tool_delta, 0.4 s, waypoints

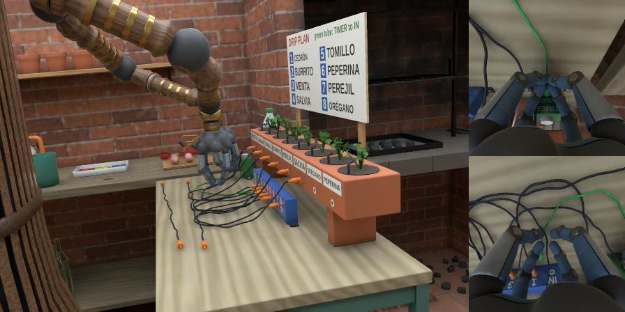R -95 377 1452, 0 100 0, 73 0 69, 22, tips 0 -20 179, 21 0 179, 0 21 179, -21 0 179. L -47 392 1672, 24 97 4, -80 17 58, 6, tips 0 15 178, 13 4 177, 3 -11 177, -13 3 177. Base. Camera 434, -2 20 98, 100 9 0

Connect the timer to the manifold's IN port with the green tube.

R522486513500501529499t500500500i500500500m500500500r500500500 L500499499500500500523t500508501i510496502m495484503r489497502 B500500500
